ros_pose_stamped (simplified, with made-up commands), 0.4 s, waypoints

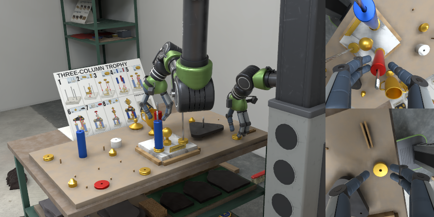R 356 -202 50, -1 0 -100, -98 18 1, 45, tips 0 -32 145, 12 31 146, -12 31 147. L 490 77 144, -2 -2 -100, 77 63 -3, 37, tips 0 28 145, 12 -27 147, -12 -27 146. Base. Camera -659 840 638, 78 -54 -32, -58 -82 -4
right_pose: {position: {x: 0.3564, y: -0.2018, z: 0.0503}, orientation: {x: 0.640, y: -0.768, z: -0.003, w: 0.002}}
right_gripper: {position: 0.0450}
right_thumb: {thumb_x: 0.0000, thumb_y: -0.0316, thumb_z: 0.1450}
right_index: {index_x: 0.0115, index_y: 0.0306, index_z: 0.1462}
right_middle: {middle_x: -0.0115, middle_y: 0.0305, middle_z: 0.1465}
left_pose: {position: {x: 0.4897, y: 0.0768, z: 0.1441}, orientation: {x: -0.427, y: -0.904, z: 0.011, w: 0.006}}
left_gripper: {position: 0.0374}
left_thumb: {thumb_x: 0.0000, thumb_y: 0.0276, thumb_z: 0.1451}
left_index: {index_x: 0.0115, index_y: -0.0269, index_z: 0.1469}
left_middle: {middle_x: -0.0115, middle_y: -0.0268, middle_z: 0.1461}
base: {forward: 0.0000, left: 0.0000, turn_left: 0.000}

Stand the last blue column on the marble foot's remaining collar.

right_pose: {position: {x: 0.3563, y: -0.2021, z: 0.0502}, orientation: {x: 0.640, y: -0.768, z: -0.003, w: 0.002}}
right_gripper: {position: 0.0452}
right_thumb: {thumb_x: 0.0000, thumb_y: -0.0317, thumb_z: 0.1450}
right_index: {index_x: 0.0115, index_y: 0.0301, index_z: 0.1460}
right_middle: {middle_x: -0.0115, middle_y: 0.0307, middle_z: 0.1465}
left_pose: {position: {x: 0.4870, y: 0.0792, z: 0.1702}, orientation: {x: -0.427, y: -0.904, z: 0.011, w: 0.006}}
left_gripper: {position: 0.0379}
left_thumb: {thumb_x: 0.0000, thumb_y: 0.0279, thumb_z: 0.1450}
left_index: {index_x: 0.0115, index_y: -0.0272, index_z: 0.1469}
left_middle: {middle_x: -0.0115, middle_y: -0.0272, middle_z: 0.1460}
base: {forward: 0.0000, left: -0.0001, turn_left: 0.000}
